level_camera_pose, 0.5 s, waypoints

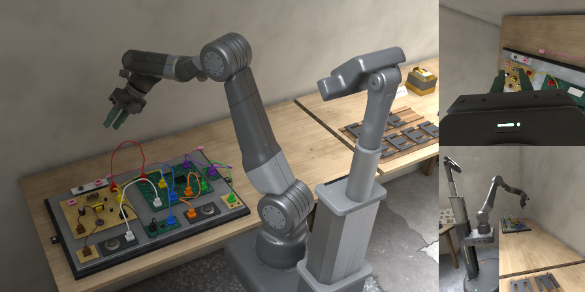R -323 956 1358, -57 79 -24, 56 58 59, 30. Base. Camera 1206, 1 61 80, 100 -2 0
R419739589443579476556558559030 B500500500

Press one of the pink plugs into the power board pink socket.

R413751597440576474511539591030
